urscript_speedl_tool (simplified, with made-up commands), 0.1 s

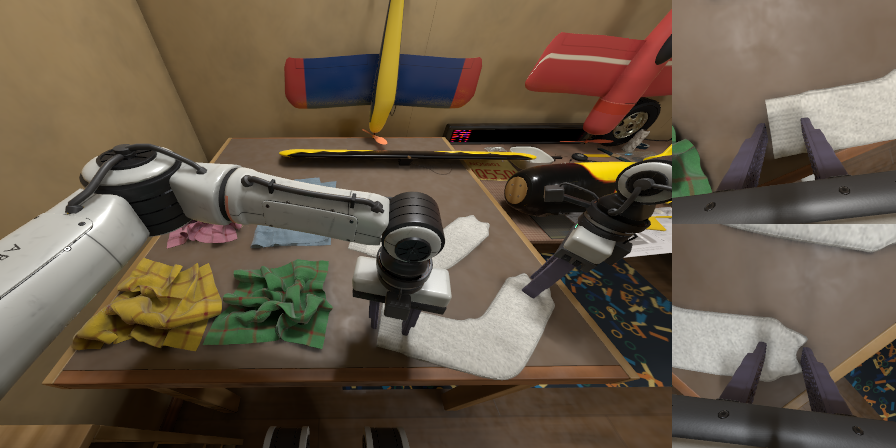R 432 434 251, -6 100 -5, 78 8 62, 47. L 102 434 167, 8 100 -2, 97 -8 -25, 46. Base. Head 0 45. Camera 1229, 0 71 71, 100 0 0

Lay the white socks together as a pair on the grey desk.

right: speedl(in_tool([0.000, 0.000, 0.000, 0.00, 0.00, 0.00]), a=5)
right: rq_move(168)
left: speedl(in_tool([0.000, 0.000, 0.000, 0.00, 0.00, 0.00]), a=5)
left: rq_move(164)
set_base([0.000, 0.000, 0.00])
set_head([0.00, 0.00])
